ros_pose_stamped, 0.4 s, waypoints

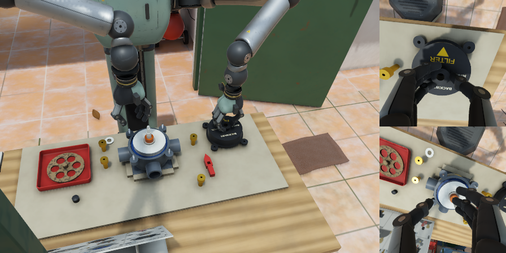R 471 -51 211, 0 -1 -100, -40 92 0, 37, tips 0 -28 145, 23 35 146, 0 27 147, -23 33 147. L 443 301 79, -1 0 -100, -1 100 0, 33, tips 0 22 144, 23 -12 143, 0 -29 147, -23 -18 145. Base. Camera 1189 -75 930, -65 20 -73, 25 97 4
right_pose: {position: {x: 0.4707, y: -0.0507, z: 0.2105}, orientation: {x: 0.206, y: -0.979, z: 0.003, w: 0.003}}
right_gripper: {position: 0.0374}
right_thumb: {thumb_x: 0.0000, thumb_y: -0.0283, thumb_z: 0.1453}
right_index: {index_x: 0.0230, index_y: 0.0349, index_z: 0.1464}
right_middle: {middle_x: 0.0000, middle_y: 0.0268, middle_z: 0.1467}
right_ring: {ring_x: -0.0230, ring_y: 0.0335, ring_z: 0.1470}
left_pose: {position: {x: 0.4432, y: 0.3012, z: 0.0789}, orientation: {x: 0.007, y: -1.000, z: -0.002, w: 0.003}}
left_gripper: {position: 0.0330}
left_thumb: {thumb_x: 0.0000, thumb_y: 0.0217, thumb_z: 0.1436}
left_index: {index_x: 0.0230, index_y: -0.0116, index_z: 0.1430}
left_middle: {middle_x: 0.0000, middle_y: -0.0290, middle_z: 0.1470}
left_ring: {ring_x: -0.0230, ring_y: -0.0181, ring_z: 0.1451}
base: {forward: 0.0000, left: 0.0000, turn_left: 0.000}

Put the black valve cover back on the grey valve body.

right_pose: {position: {x: 0.4369, y: -0.1266, z: 0.1450}, orientation: {x: 0.549, y: -0.836, z: 0.003, w: 0.002}}
right_gripper: {position: 0.0372}
right_thumb: {thumb_x: 0.0000, thumb_y: -0.0281, thumb_z: 0.1454}
right_index: {index_x: 0.0230, index_y: 0.0294, index_z: 0.1465}
right_middle: {middle_x: 0.0000, middle_y: 0.0269, middle_z: 0.1466}
right_ring: {ring_x: -0.0230, ring_y: 0.0287, ring_z: 0.1470}
left_pose: {position: {x: 0.4507, y: 0.2544, z: 0.1557}, orientation: {x: 0.007, y: -1.000, z: -0.004, w: 0.003}}
left_gripper: {position: 0.0181}
left_thumb: {thumb_x: 0.0000, thumb_y: 0.0110, thumb_z: 0.1399}
left_index: {index_x: 0.0230, index_y: -0.0143, index_z: 0.1443}
left_middle: {middle_x: 0.0000, middle_y: -0.0109, middle_z: 0.1423}
left_ring: {ring_x: -0.0230, ring_y: -0.0151, ring_z: 0.1441}
